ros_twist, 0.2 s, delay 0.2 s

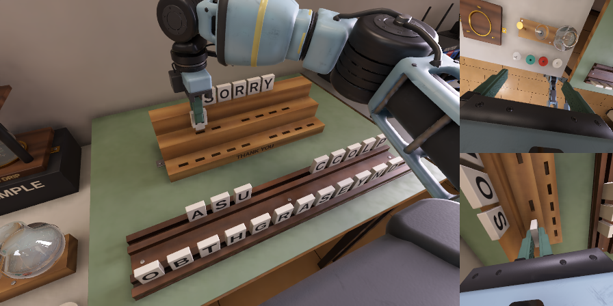R 608 -132 989, 0 0 -100, -100 1 0, 11. L 403 381 1117, 0 0 -100, 0 -100 0, 110. Base. Head -24 46. Camera 195 -33 1291, 63 -28 -72, -41 -91 0

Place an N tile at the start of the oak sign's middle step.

right_twist: {linear: {x: 0.002, y: 0.005, z: -0.055}, angular: {x: 0.00, y: 0.00, z: 0.00}}
right_gripper: {position: 0.000}
left_twist: {linear: {x: 0.000, y: 0.000, z: 0.000}, angular: {x: 0.00, y: 0.00, z: 0.00}}
left_gripper: {position: 0.110}
cmd_vel: {linear: {x: 0.000, y: 0.000}, angular: {z: 0.00}}
head: {pan: 0.00, tilt: 0.00}
